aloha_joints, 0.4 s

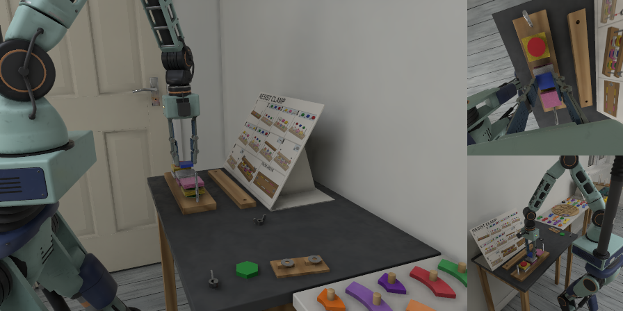R joints -32 31 20 120 -20 32 -37, 307 311 108, 1 0 -100, 97 23 1, 37. Torso joints 380. Base. Camera 355 -714 386, 9 96 -26, 99 -10 -3
[-0.551, 0.538, 0.348, 2.093, -0.350, 0.559, -0.653, 0.27, 0.380, 0.000, 0.000, 0.000]

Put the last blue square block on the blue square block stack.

[-0.564, 0.566, 0.332, 2.094, -0.366, 0.532, -0.640, 0.23, 0.380, 0.000, 0.000, 0.000]
